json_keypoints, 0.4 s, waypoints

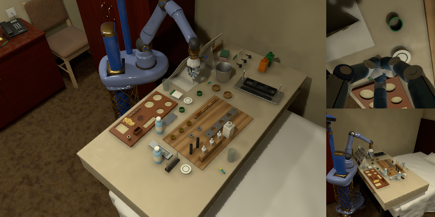R 366 -264 1037, 0 0 -100, -20 -98 0, 1, tips 0 -9 148, 7 3 148, -7 3 148. Base. Camera 72 -1705 2332, 4 67 -74, 99 -11 -5
{"arm": {"points": [366.4, -264.0, 1157.3, 368.2, -253.3, 1037.4, 364.0, -273.7, 1037.3], "thumb": [0.0, -9.1, 147.9], "index": [7.4, 3.4, 148.4], "middle": [-7.3, 3.4, 148.1]}, "base": [0.0, 0.0, 0.000]}

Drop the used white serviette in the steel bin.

{"arm": {"points": [510.0, -194.4, 1150.5, 517.4, -168.6, 1030.7, 502.7, -218.2, 1030.3], "thumb": [0.0, 16.1, 132.0], "index": [-24.5, -14.2, 123.2], "middle": [23.6, -13.8, 123.2]}}
